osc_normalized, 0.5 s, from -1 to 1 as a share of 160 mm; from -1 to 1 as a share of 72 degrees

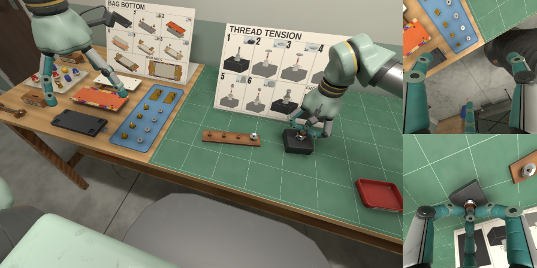R 570 -154 882, 0 0 -100, 75 66 0, 21, tips 0 -18 132, 16 9 133, -16 9 132. L 360 379 1070, 0 0 -100, 0 -100 0, 142, tips 0 82 147, 71 -41 147, -71 -41 147. Base. Camera 99 26 1332, 60 21 -77, 32 -95 0

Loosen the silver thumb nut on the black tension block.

[0.000, 0.000, 0.000, 0.000, 0.000, 0.000, 0.84, 0.000, 0.024, -0.001, -0.033, -0.020, -0.012, 0.033, -0.013, -0.012, 0.000, 0.000, 0.000, 0.000, 0.000, 0.000, -1.00, 0.000, 0.000, 0.000, 0.000, 0.000, 0.000, 0.000, 0.000, 0.000, 0.000, 0.000, 0.000]
